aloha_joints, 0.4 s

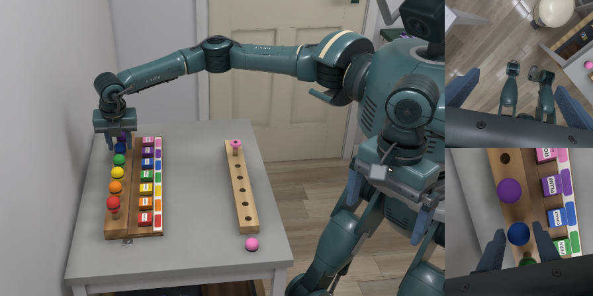R joints 85 64 -92 54 -101 89 -66, 464 -613 92, -13 -20 -97, -83 55 0, 40. L joints 119 41 -93 109 -64 98 -111, 389 150 308, 0 0 -100, 0 -100 0, 110. Torso joints 369. Base. Camera 953 425 819, -53 -64 -55, -77 64 0
[2.085, 0.724, -1.625, 1.899, -1.112, 1.715, -1.942, 1.00, 1.478, 1.122, -1.604, 0.950, -1.758, 1.551, -1.146, 0.36, 0.369, 0.000, 0.000, 0.000]

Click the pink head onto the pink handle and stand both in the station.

[2.085, 0.725, -1.625, 1.900, -1.112, 1.715, -1.941, 1.00, 1.492, 1.126, -1.602, 0.956, -1.763, 1.567, -1.147, 0.39, 0.369, 0.000, 0.000, 0.000]
